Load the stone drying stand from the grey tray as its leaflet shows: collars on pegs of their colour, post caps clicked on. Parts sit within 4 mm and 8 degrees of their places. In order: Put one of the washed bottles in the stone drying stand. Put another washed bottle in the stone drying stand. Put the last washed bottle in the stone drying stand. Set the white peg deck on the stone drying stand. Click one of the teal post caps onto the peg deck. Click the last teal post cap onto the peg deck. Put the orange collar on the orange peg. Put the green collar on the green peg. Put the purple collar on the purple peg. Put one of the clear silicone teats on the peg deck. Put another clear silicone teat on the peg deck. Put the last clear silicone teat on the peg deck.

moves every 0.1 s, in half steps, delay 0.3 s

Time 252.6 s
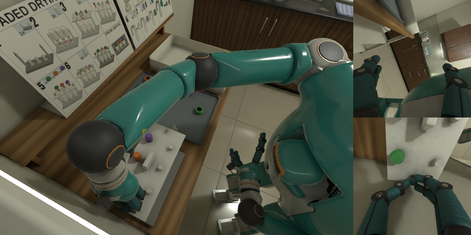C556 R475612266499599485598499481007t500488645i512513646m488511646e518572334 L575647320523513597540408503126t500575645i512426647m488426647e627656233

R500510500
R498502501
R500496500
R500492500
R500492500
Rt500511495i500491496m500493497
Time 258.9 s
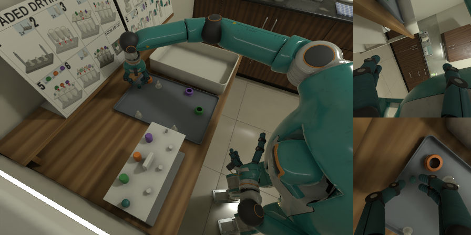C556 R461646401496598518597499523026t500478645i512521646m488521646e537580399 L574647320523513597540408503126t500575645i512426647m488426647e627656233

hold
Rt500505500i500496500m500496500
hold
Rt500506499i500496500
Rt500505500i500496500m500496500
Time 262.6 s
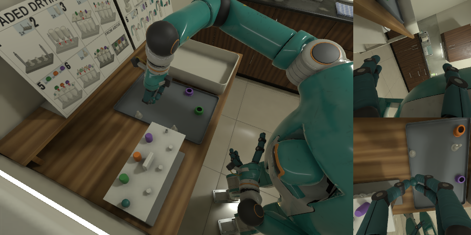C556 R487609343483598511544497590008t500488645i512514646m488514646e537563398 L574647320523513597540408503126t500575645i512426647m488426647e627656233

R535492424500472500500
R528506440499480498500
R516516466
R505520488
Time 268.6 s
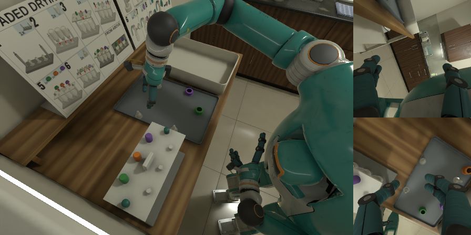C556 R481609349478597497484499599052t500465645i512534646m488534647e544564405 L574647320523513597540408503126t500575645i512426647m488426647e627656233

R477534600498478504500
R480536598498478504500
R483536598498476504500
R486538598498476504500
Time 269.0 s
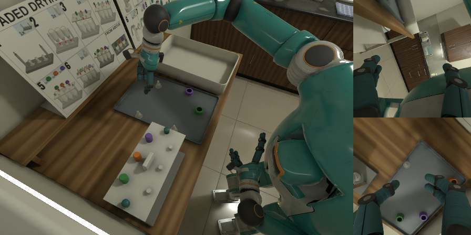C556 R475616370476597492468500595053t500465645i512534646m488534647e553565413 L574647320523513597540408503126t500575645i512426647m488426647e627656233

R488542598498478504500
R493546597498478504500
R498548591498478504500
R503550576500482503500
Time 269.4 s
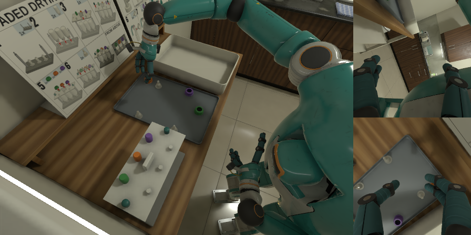C556 R471623391475596485453501588053t500465645i512534646m488534647e559567416 L574647320523513597540408503126t500575645i512426647m488426647e627656233

R508548556500486503500
R507536533
R504526515
R501514502
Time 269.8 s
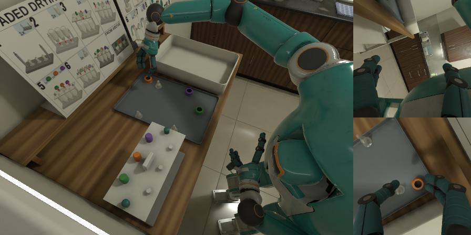C556 R471634410476595480440502580053t500465645i512534646m488534647e560572417 L574647320523513597540408503126t500575645i512426647m488426647e627656233

hold
hold
hold
R499512498e499498498
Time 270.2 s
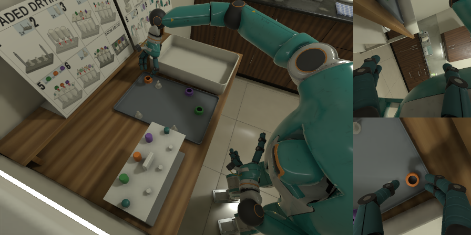C556 R472640414475594479437501578053t500465645i512534646m488534647e560575417 L574647320523513597540408503126t500575645i512426647m488426647e627656233

R499526498
R499536498
R502540499
R500534500t500504500i500497500m500497500
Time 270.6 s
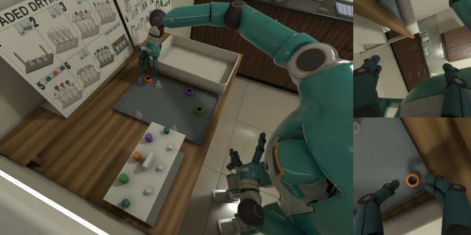C556 R472641414475595479437501578053t500465645i512534646m488534647e560575417 L574647320523513597540408503126t500575645i512426647m488426647e627656233

R500524500t500503500
R500512500t500511500i500489500m500489500
R500504500t500512500i500488500m500488500
R500502500t500501500i500499500m500499500
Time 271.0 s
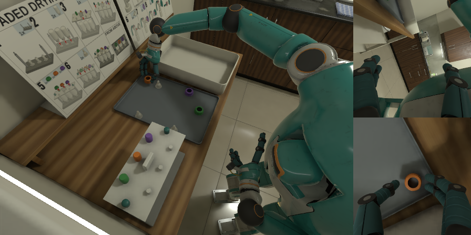C556 R472648414475595479437501578052t500465645i512534646m488534647e559578417 L574647320523513597540408503126t500575645i512426647m488426647e627656233

Rt500503499i500498499m500497499
Rt500505498i500497499m500495498
Rt500507498i500495499m500494499
Rt500506499m500494499
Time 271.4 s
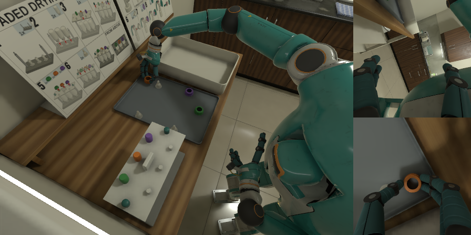C556 R472650414475595479437501578034t500474646i512524647m488526647e559579416 L574647320523513597540408503126t500575645i512426647m488426647e627656233

hold
hold
R500498500
R500494500
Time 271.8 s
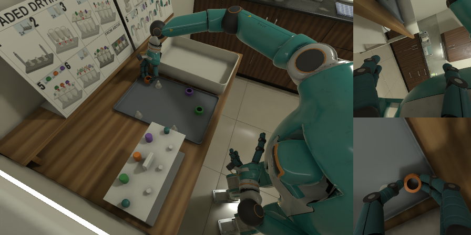C556 R472650414475595479437501578032t500475645i512524646m488526646e559579416 L574647320523513597540408503126t500575645i512426647m488426647e627656233

R499484498
R496470493
R487454469500506500500
R482444442500512500500
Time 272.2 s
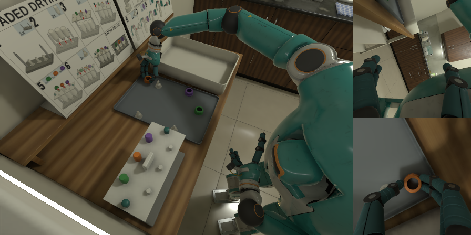C556 R472650414475595479437501578032t500475645i512524646m488526646e559579416 L574647320523513597540408503126t500575645i512426647m488426647e627656233

R481442422500514500500
R485446413500516500500
R488450408500516500500
R491454406500516500500
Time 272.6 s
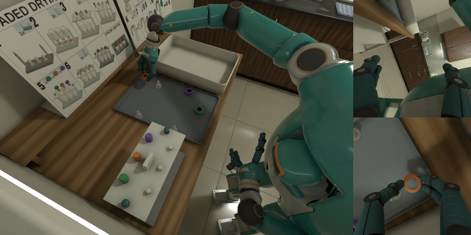C556 R469641407474595480441501581032t500475645i512524646m488526646e558575416 L574647320523513597540408503126t500575645i512426647m488426647e627656233

R494456403499516498500
R496456402497516500500
R497458400498516501500
R502460402500516500500e465486474
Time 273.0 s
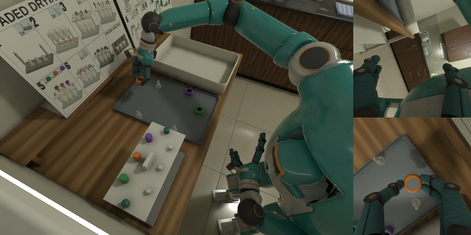C556 R467630388472595484451500587032t500475645i512523646m488526646e556571415 L574647320523513597540408503126t500575645i512426647m488426647e627656233

R502460399500516500500
R504462402500518500500
R506464401499518498500
R506466401499516498500
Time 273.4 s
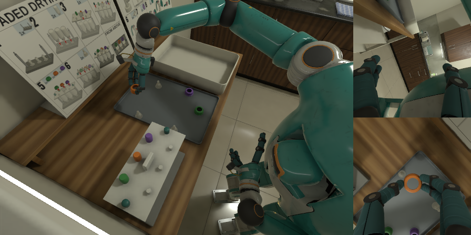C556 R466621367471595487462500592032t500475645i512523646m488526646e549568410 L574647320523513597539408503126t500575645i512426647m488426647e627656233

R509466401500516500500
R512468399500516500500
R513468400500516500500
R515470399500516500500
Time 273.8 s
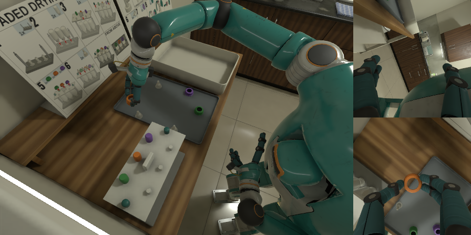C556 R467613346470595491474501596032t500475645i512523646m488526646e540567401 L574647320523513597540408503126t500575645i512426647m488426647e627656233

R517472399500516500500
R520474400500516500500
R524478401500516500500
R528484403500516500500e472480419
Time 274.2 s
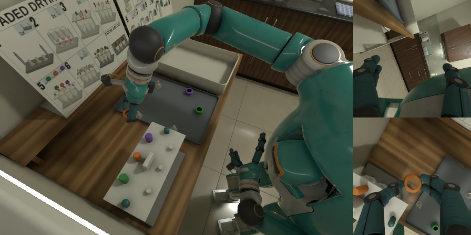C556 R470606325469595495486500599032t500475645i512523646m488526646e529565388 L574647320523513597540408503126t500575645i512426647m488426647e627656233

R529496416500514500500
R527506436500510500500
R519518463
R510518487
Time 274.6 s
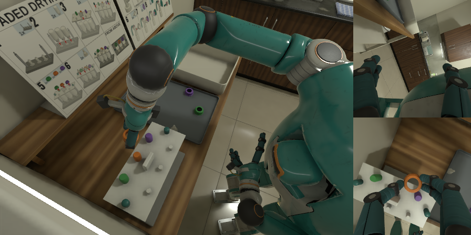C556 R475601303469595500498500600032t500475645i512523646m488526646e522562371 L574647320523513597540408503126t500575645i512426647m488426647e627656233

R503514500
hold
R500500500
hold
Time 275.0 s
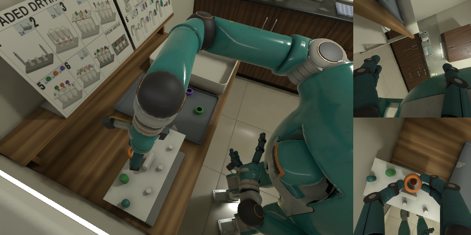C556 R479604294469595502502499600032t500475645i512523646m488526646e520562363 L574647319523513597539408503126t500575645i512426647m488426647e627656233

R500500500
R497510500501500502500
R496520501
R497528500501500502500
R500528500
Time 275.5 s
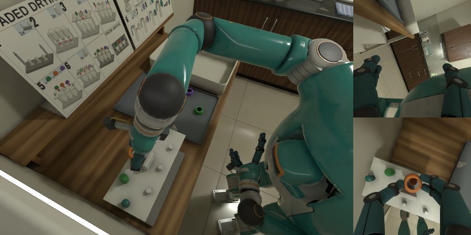C556 R479605294468595501502499600032t500475645i512523646m488526646e520563364 L574647320523513597540408503126t500575645i512426647m488426647e627656233

R500524500
R500518500t500504499m500496499
R500510500t500501500i500499500m500498500
R499506498t500499500i500501500m500501500
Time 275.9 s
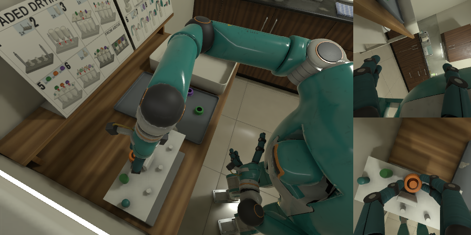C556 R478610295467595502502498600032t500475645i512523646m488526646e519565364 L574647320523513597540408503126t500575645i512426647m488426647e627656233

Rt500498500i500503500m500502500
R500502500t500496500i500504500m500503500
Rt500495500i500505500m500504500
Rt500494500i500506500m500505500
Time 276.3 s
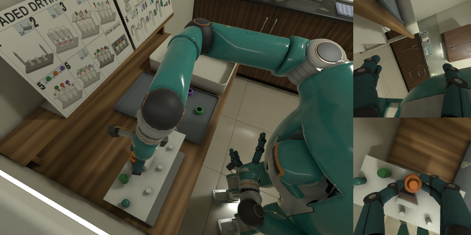C556 R478612294467595502502498600034t500474645i512524646m488527647e519567364 L574647320523513597540408503126t500575645i512426647m488426647e627656233

hold
Rt500497500
R500488500i500502500
R498474501t500498500i500502501m500502500
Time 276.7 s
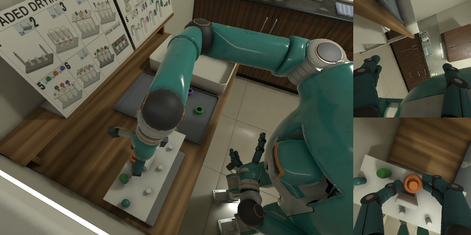C556 R478612294467595502502498600045t500469645i512530646m488531647e519567364 L574647320523513597540408503126t500575645i512426647m488426647e627656233

R503454519500490500500t500497500i500503501
R506442542498478501500t500498500
R514448567498468501500
R526466580498466501500
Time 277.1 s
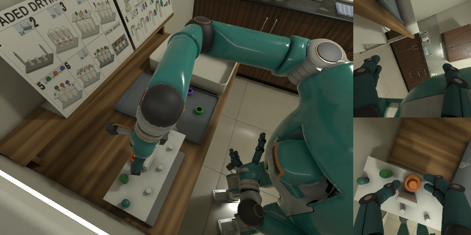C556 R478609295467595502501498600050t500466645i512533647m488533647e519565364 L574647319523513597540408503126t500575645i512426647m488426647e627656233

R536484587498466501500
R542496587498464501500
R545508585499464498500
R549514584499464498500
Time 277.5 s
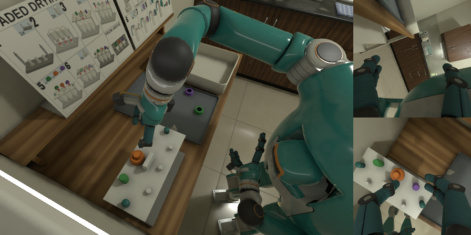C556 R482599309466594493479500598052t500465645i512534647m488534647e525561379 L574647320523513597540408503126t500575645i512426647m488426647e627656233

R551518580500464500500
R553522578498464501500
R553528576497464500500
R555532572499464498500
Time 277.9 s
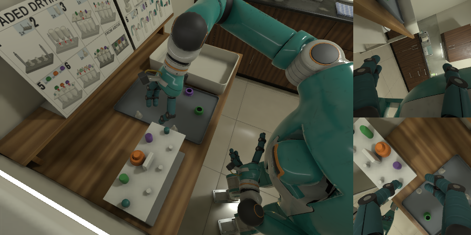C556 R493601327469594483453500588052t500465645i512534647m488534647e540562401 L574647320523513597539408503126t500575645i512426647m488426647e627656233

R556534570500464500500
R556538567498464501500
R560542565498464501500
R559546561497464500500
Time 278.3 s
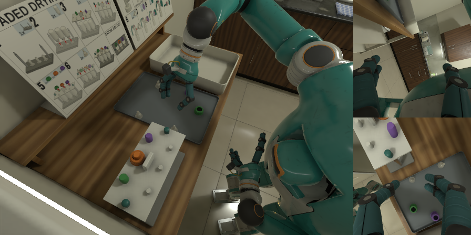C556 R504607343474593474431501573052t500465645i512534647m488534647e561559416 L574647320523513597540408503126t500575645i512426647m488426647e627656233

R557550556497464500500
R558554553500464500500
R557560546500464500500
R553566539498464501500
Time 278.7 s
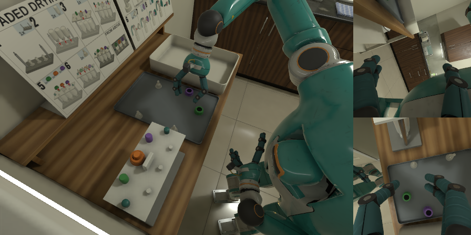C556 R517616356481592467415501552052t500465645i512534647m488534647e583548421 L574647320523513597540408503126t500575645i512426647m488426647e627656233

R546568527498468501500
R534566516498474501500
R522554508500484500500
R508536504
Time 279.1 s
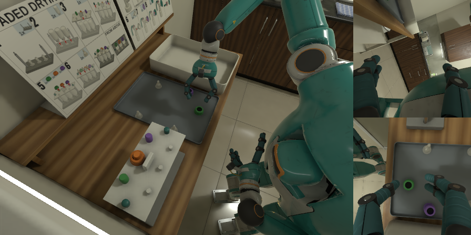C556 R529630365490592462404501528052t500465645i512534647m488534647e593541420 L574647320523513597540408503126t500575645i512426647m488426647e627656233

R501518502
R500506500
hold
hold
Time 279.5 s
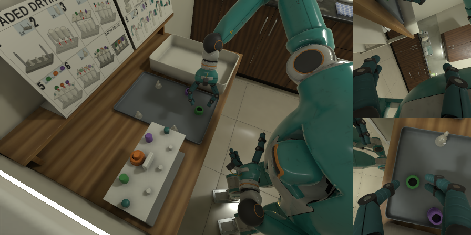C556 R533640367493592461402501519052t500465645i512534647m488534647e591544421 L574647320523513597540408503126t500575645i512426647m488426647e627656233

R500512500500498500500
R498526501
R500536503
R501538502i500499500
R500532500t500504499i500496499m500497499
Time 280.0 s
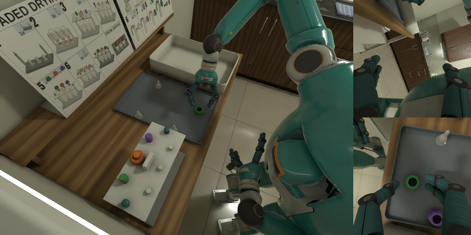C556 R533641367493592461402501519052t500465645i512534647m488534647e590545421 L574647320523513597540408503126t500575645i512426647m488426647e627656233

R500522500t500503500i500496500m500497500
R500512500t500511500i500489500m500489500
R500506500t500511501i500488500m500489500
Rt500501500i500498500m500499500
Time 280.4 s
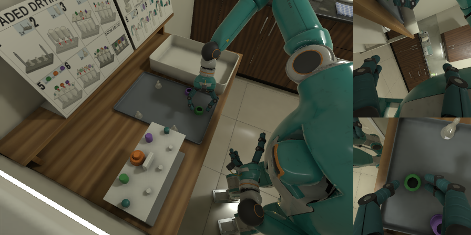C556 R533649367494592461402501518051t500465645i512533647m488534647e586549422 L574647320523513597540408503126t500575645i512426647m488426647e627656233

Rt500504499i500496499m500497499
Rt500506498i500496499m500495499
Ri500494499
Rt500506499i500495499m500495499
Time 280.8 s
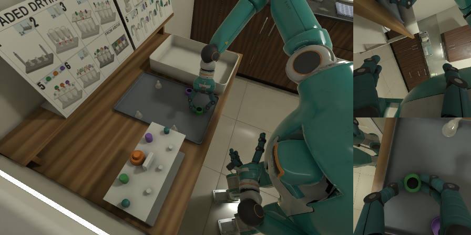C556 R533650367493592461402501518034t500474646i512524647m488526647e585550422 L574647320523513597540408503126t500575645i512426647m488426647e627656233

Rm500495499
hold
hold
R500498500
R500494500
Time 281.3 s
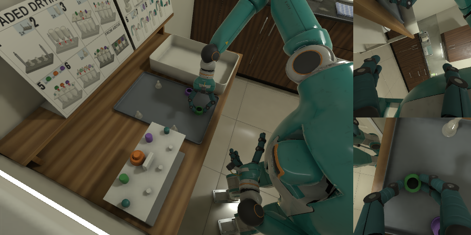C556 R533650367493592461402501518032t500475645i512523647m488525646e585550422 L574647320523513597540408503126t500575645i512426647m488426647e627656233

R500484500
R499468498
R494438490
R485414479500502500500
